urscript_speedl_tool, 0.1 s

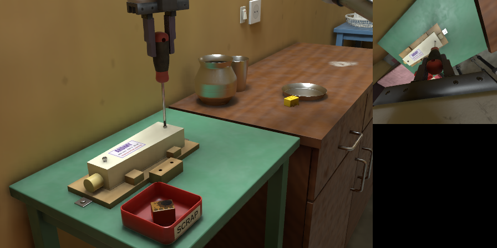R -56 169 794, 0 100 0, 84 0 54, 31. Base. Camera 1179, -1 39 92, 100 3 0

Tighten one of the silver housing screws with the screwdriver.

speedl(in_tool([0.006, -0.010, 0.000, 0.00, 0.01, 2.18]), a=5)
rq_move(205)
set_base([0.000, 0.000, 0.00])
